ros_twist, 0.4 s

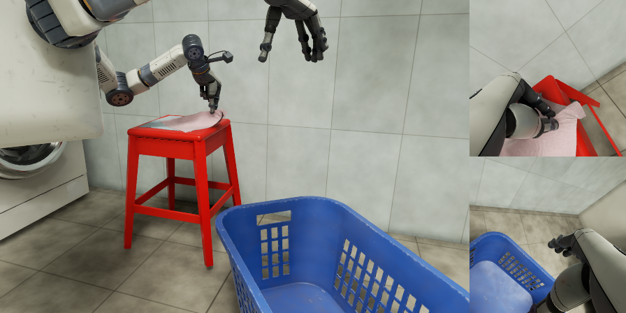R 457 -150 691, -1 0 -100, 100 4 -1, 96, tips 15 -12 123, 21 106 124, 4 106 125, -13 107 122, -28 104 102. L 474 302 509, 0 0 -100, -71 -71 0, 0, tips 14 -39 126, 16 -55 127, 6 -43 74, -10 -40 66, -22 -39 59. Camera 46 -766 715, 41 86 -31, 90 -43 -1

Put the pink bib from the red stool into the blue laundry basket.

right_twist: {linear: {x: 0.000, y: 0.000, z: 0.000}, angular: {x: 0.00, y: 0.00, z: 0.00}}
right_gripper: {position: 0.096}
right_thumb: {thumb_x: 0.000, thumb_y: 0.000, thumb_z: 0.000}
right_index: {index_x: 0.000, index_y: 0.000, index_z: 0.000}
right_middle: {middle_x: 0.000, middle_y: 0.000, middle_z: 0.000}
right_ring: {ring_x: 0.000, ring_y: 0.000, ring_z: 0.000}
right_little: {little_x: 0.000, little_y: 0.000, little_z: 0.000}
left_twist: {linear: {x: 0.052, y: -0.069, z: 0.157}, angular: {x: 0.00, y: 0.00, z: 0.00}}
left_gripper: {position: 0.000}
left_thumb: {thumb_x: 0.010, thumb_y: -0.068, thumb_z: -0.043}
left_index: {index_x: 0.016, index_y: 0.071, index_z: -0.048}
left_middle: {middle_x: 0.000, middle_y: 0.000, middle_z: -0.012}
left_ring: {ring_x: 0.000, ring_y: 0.000, ring_z: -0.011}
left_little: {little_x: 0.002, little_y: 0.000, little_z: -0.008}
